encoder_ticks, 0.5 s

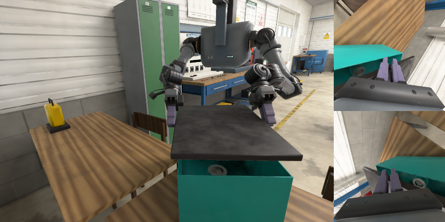R joints 61 -7 -29 37 -27 -45 -60, 793 36 1004, 63 31 -71, -63 -34 -70, 12. L joints 24 29 -15 101 -27 -83 -21, 632 345 1004, 61 35 -71, 63 32 71, 13. Torso joints 461. Base. Camera 1285 358 1247, -78 -54 -31, -55 83 -6
2737,1965,1719,2471,1742,1539,1369,12,2326,2375,1872,3197,1746,1099,1813,13,461,0,0,2048

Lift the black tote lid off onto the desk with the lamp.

2734,1956,1720,2476,1740,1540,1374,12,2331,2370,1864,3197,1751,1103,1819,12,461,0,-7,2033
